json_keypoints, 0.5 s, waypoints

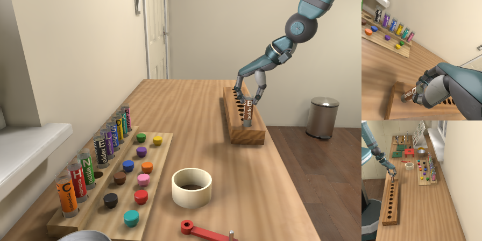R 465 -20 134, 0 0 -100, 100 -9 0, 19, tips 16 29 124, 24 63 125, 6 64 125. Base. Camera 257 750 394, 46 -80 -39, -87 -50 -1
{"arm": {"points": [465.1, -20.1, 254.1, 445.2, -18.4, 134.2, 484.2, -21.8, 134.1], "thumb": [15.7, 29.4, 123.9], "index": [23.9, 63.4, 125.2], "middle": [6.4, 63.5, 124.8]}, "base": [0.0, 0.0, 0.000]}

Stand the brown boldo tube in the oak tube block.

{"arm": {"points": [464.2, -20.0, 235.1, 451.6, -19.4, 115.2, 476.0, -21.5, 115.1], "thumb": [17.4, 46.5, 118.8], "index": [22.7, 54.9, 122.6], "middle": [6.1, 56.0, 121.8]}}
